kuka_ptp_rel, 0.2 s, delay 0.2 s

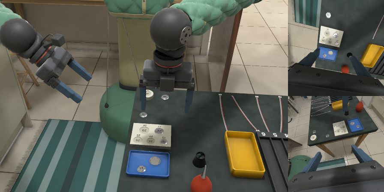R joints 80 37 -79 83 -64 62 -53, 906 -48 139, 1 70 -71, 100 0 0, 96. L joints 97 28 -100 68 98 -87 40, 977 186 145, 0 0 -100, 0 100 0, 100. Torso joints 580. Camera 1536 180 600, -79 -7 -61, -9 100 0

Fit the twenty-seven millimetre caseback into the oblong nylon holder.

END
